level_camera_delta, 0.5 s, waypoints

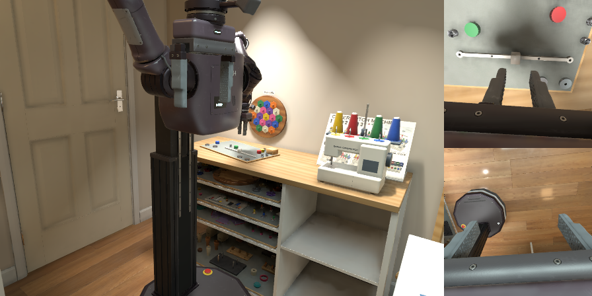R -29 50 535, 0 100 0, -59 0 -80, 110. L 128 360 1740, 0 100 0, 62 0 -78, 32. Base. Camera 1251, 1 25 97, 100 -3 0

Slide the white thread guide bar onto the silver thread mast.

R500500501 L490598498500496500500 B500500500
